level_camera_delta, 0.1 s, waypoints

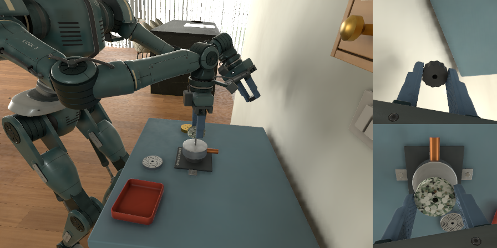R 52 323 594, 0 100 -2, 15 -2 -99, 50. L 246 274 762, 59 76 -27, -50 60 63, 31. Base. Camera 431, 3 46 89, 100 -6 0

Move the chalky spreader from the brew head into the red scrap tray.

R500498500500526499490 L500500500500499500495 B500500500
